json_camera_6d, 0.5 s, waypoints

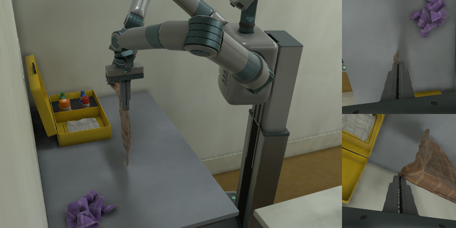R -258 -145 1612, -40 91 12, 67 38 -64, 3. L -171 -28 1416, -4 87 50, -93 15 -34, 2. Base. Camera 1045, 4 -87 -49
{"right": {"position": [-0.258, -0.145, 1.612], "rotation": [0.624, 0.173, 0.762, 0.671, 0.380, -0.636], "gripper": 0.003}, "left": {"position": [-0.171, -0.028, 1.416], "rotation": [0.376, 0.474, -0.796, -0.926, 0.155, -0.345], "gripper": 0.002}, "base": [0.000, 0.000, 0.000]}

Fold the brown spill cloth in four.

{"right": {"position": [-0.258, -0.145, 1.613], "rotation": [0.623, 0.169, 0.763, 0.670, 0.388, -0.633], "gripper": 0.003}, "left": {"position": [-0.171, -0.027, 1.416], "rotation": [0.376, 0.472, -0.798, -0.926, 0.155, -0.344], "gripper": 0.003}, "base": [0.000, 0.000, 0.000]}
